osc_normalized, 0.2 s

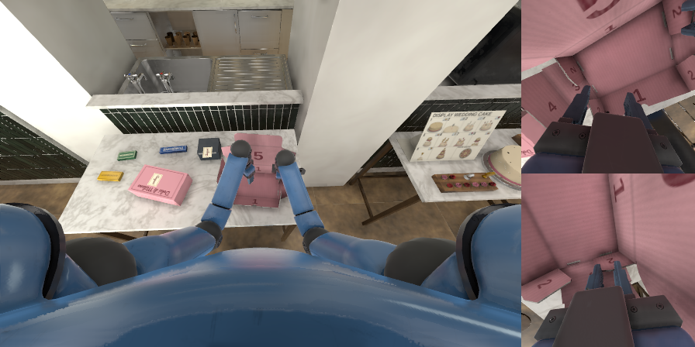R 535 -100 85, 24 -2 -97, 97 -8 24, 23. L 501 75 127, 5 1 -100, -68 -73 -4, 64. Base. Head 0 60. Camera 93 0 866, 50 0 -87, 0 -100 0

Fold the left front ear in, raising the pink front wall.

[0.000, 0.000, 0.000, 0.000, 0.000, 0.000, 0.50, -0.167, 0.167, 0.028, 0.019, -0.021, -0.417, -0.35, 0.000, 0.000, 0.000, 0.000, 0.000]
